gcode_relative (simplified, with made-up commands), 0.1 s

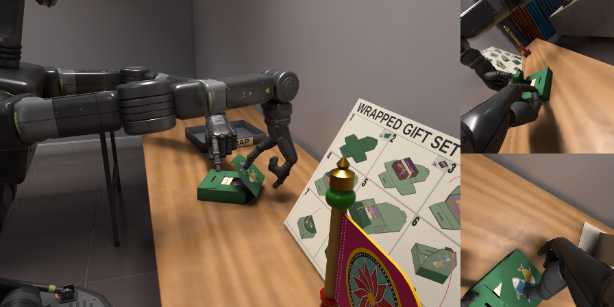R 644 -271 817, -55 19 -81, 76 -27 -59, 49, tips 14 3 125, 15 91 125, 6 44 74, -10 41 66, -21 39 60. L 579 -106 788, -1 -21 -98, 5 98 -21, 0, tips 33 -78 95, 28 -110 122, 6 -40 64, -10 -38 58, -22 -37 55. Base. Camera 299 -1102 1211, 28 89 -35, 95 -31 -2

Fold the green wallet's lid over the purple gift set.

T1 G91 G1 X-2.8 Y3.3 Z-3.1 A0.1 B0.5 C0.1 S49.2
